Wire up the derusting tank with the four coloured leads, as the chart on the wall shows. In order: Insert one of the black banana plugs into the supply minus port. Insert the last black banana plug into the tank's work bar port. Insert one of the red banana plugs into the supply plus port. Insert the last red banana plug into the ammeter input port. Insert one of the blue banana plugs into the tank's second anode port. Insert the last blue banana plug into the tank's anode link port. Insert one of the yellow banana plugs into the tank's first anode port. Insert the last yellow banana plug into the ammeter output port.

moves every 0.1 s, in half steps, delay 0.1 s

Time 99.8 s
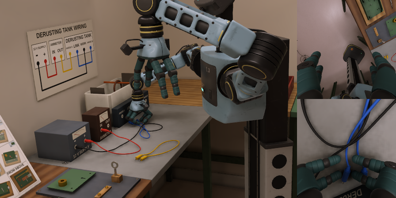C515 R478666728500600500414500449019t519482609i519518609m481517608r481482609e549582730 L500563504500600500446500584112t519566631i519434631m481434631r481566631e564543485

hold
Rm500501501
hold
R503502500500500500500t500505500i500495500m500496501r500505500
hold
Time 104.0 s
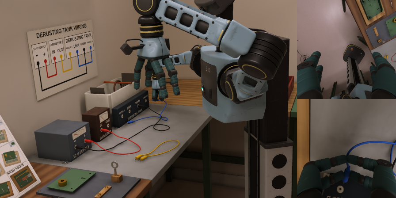C515 R505654780500600499480499402000t519495609i519507610m481512608r481488608e561584729 L500562505500600500446500584112t519566631i519434631m481434631r481566631e564543485

hold
hold
hold
hold
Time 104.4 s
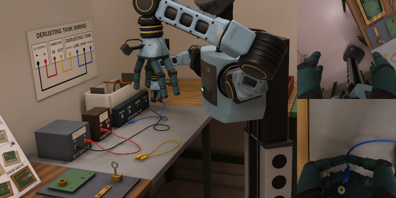C515 R503656781500600500480500402000t519495609i519507610m481512608r481488608e557584730 L500563505500600500446501584112t519566631i519434631m481434631r481566631e564543485

hold
hold
hold
R502500496
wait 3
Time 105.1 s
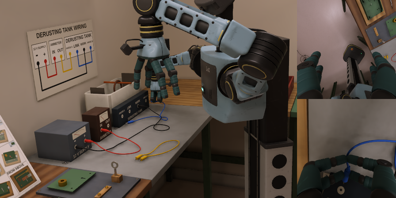C515 R503656781500600500480500402000t519495609i519507610m481512608r481488608e558584730 L500563505500600500446501584112t519566631i519434631m481434631r481566631e564543485

R497498503i500491494m500494496r500506496
R491498508t500506496i500491493m500493496r500507496
R485496510
R482496510
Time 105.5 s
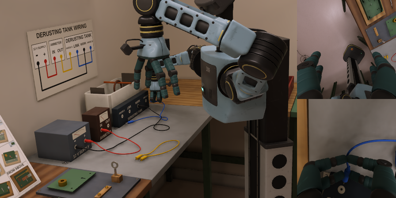C515 R502656782500600500480500402000t519495609i519507610m481512608r481489608e556584730 L500563505500600500446501584112t519566631i519434631m481434631r481566631e564543485

R485496507
R487496506
R490498506
R488498508500502500500
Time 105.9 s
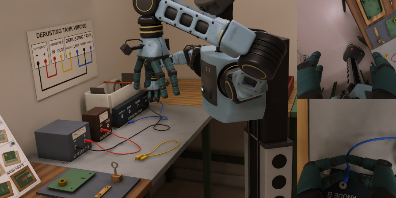C515 R499655783500600500480500402000t519495609i519507610m481512608r481489608e552583730 L500563505500600500446501584112t519566631i519434631m481434631r481566631e564543485

R488500505500508500500
R488500502502516499500
R492502499502522499500
R493504498500524500500
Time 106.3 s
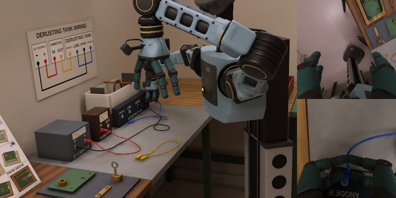C515 R497656784500600500474500403000t519495609i519507610m481512608r481489608e548582730 L500563504500600500446500584112t519566631i519434631m481434631r481566631e564543485

R496506498500522500500
R496506498500520500500
hold
hold
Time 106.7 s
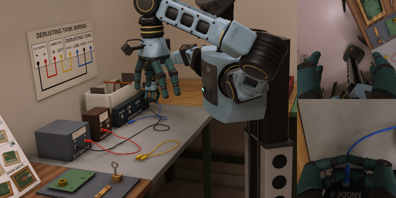C515 R497656784500600500462500408000t519495609i519507610m481512608r481489608e547582730 L500563504500600500446500584112t519566631i519434631m481434631r481566631e564543485

R498504501
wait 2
R500502503t500510491i500484486m500486489r500513490
R498498504t500516484i500477474m500478479r500520480
R497496505t500519479i500474466m500475471r500523473
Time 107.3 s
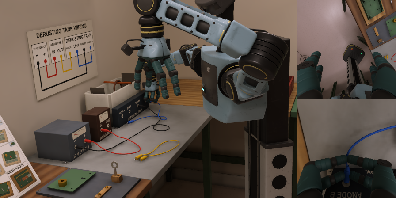C515 R497656784500600500461500408000t519495609i519507610m481512607r481490607e547582730 L500563504500600500446500584112t519566631i519434631m481434631r481566631e564543485

R492496506
R490498506r500522474
R487498506i500475466m500477473
R485500507
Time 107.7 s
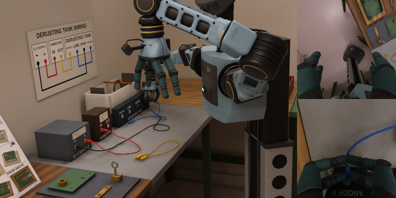C515 R496656784500600500461500408000t519495609i519506609m481510606r481492606e546581730 L500563504500600500446500584112t519566631i519434631m481434631r481566631e564543485

R487500506
hold
hold
hold
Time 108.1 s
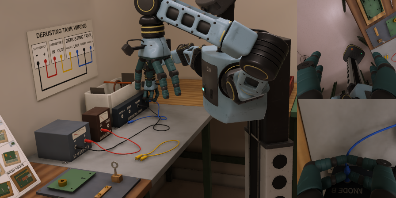C515 R495655785500600500461501408000t519495609i519506609m481511606r481492606e543581730 L500563504500600500446500584112t519566631i519434631m481434631r481566631e564543485

R498502501
R504502499
R506502498
hold
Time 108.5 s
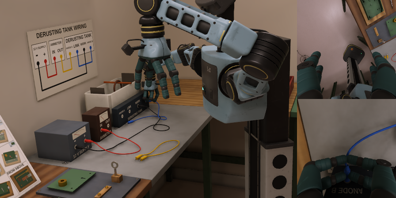C515 R495655785500600501461500408000t519495609i519506609m481510606r481492606e545581730 L500563504500600500446500584112t519566631i519434631m481434631r481566631e564543485

hold
hold
R503500497
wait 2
Rm500477474
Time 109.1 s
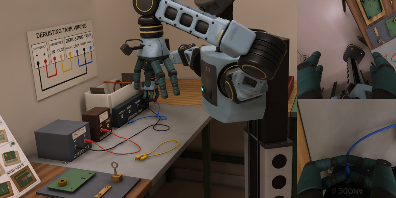C515 R495656785500600500461500408000t519495609i519506609m481510606r481492606e546581730 L499563505500600500446501584112t519566631i519434631m481434631r481566631e564543485

Rt500512486i500481477m500482483r500516483
R503500497t500496496i500499493m500497496r500501496
Rt500484500i500514499m500510502r500488502
Rt500482502i500518501m500513503r500485503
R503500500t500487502m500514503r500485504
Rt500495501i500507501m500507502r500493502
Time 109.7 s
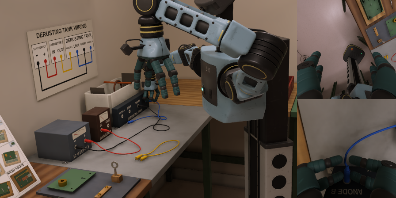C515 R496656785500600500461500408023t519479609i519518608m481519608r481481608e546581730 L500563505500600500446500584112t519566631i519434631m481434631r481566631e564543485

Rm500502500
Rm500499500r500501500
hold
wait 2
R503494497
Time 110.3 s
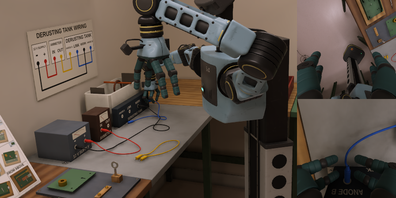C515 R496656785500600500461500408029t519477609i519522609m481523609r481477609e545581730 L500563505500600500446501584112t519566631i519434631m481434631r481566631e564543485

R506480495
R512464492
R518444487
R516432479
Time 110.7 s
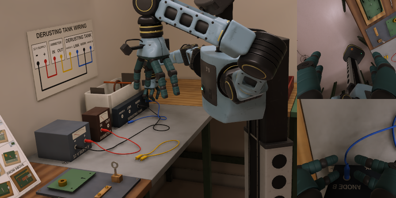C515 R497652784500600500461500408029t519477609i519522609m481523609r481477609e548582730 L499563505500600500446501584112t519566631i519434631m481434631r481566631e564543485

R501436455500502500500
R485452429
R464478408
R451498395497502500500
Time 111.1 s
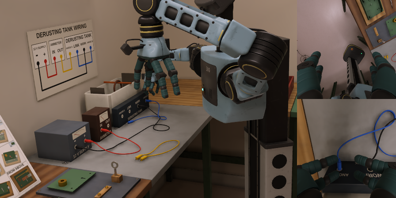C515 R496642775500600501460501408029t519477609i519522609m481523609r481477609e557582730 L500562505500600500446501584112t519566631i519434631m481434631r481566631e564543485

R443512389497502500500e497506500
R440516386497502500500
R439518387
R441518390498502501500
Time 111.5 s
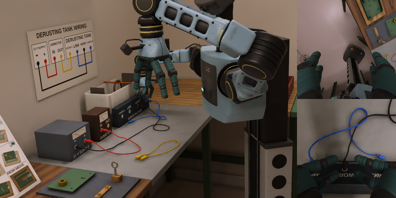C515 R486644756500600501459501409029t519477609i519522609m481523609r481477609e558583730 L500563505500600500446501584112t519566631i519434631m481434631r481566631e564543485

R449516402
R460512419
R476508450497502500500
R491504477
